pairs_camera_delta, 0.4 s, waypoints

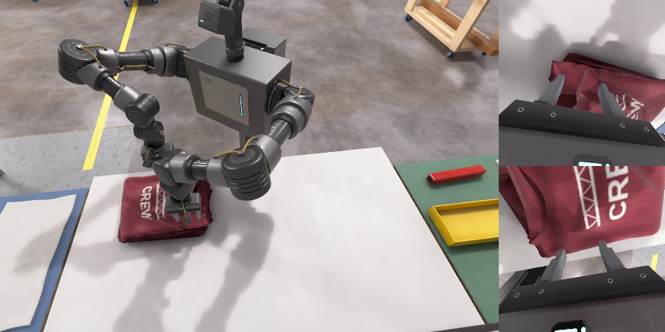R -335 9 1011, 0 62 79, -99 11 -8, 61. L -222 184 922, -3 62 79, -99 10 -11, 64. Base. Camera 956, -3 -61 -79

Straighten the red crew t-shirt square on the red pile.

R: position x=-109 y=+81 z=-80 rotation rx=+0.0 ry=+1.8 rz=-0.3 grip=-3 | L: position x=+0 y=+0 z=+0 | base forward=+0 left=+0 turn_left=+0.0
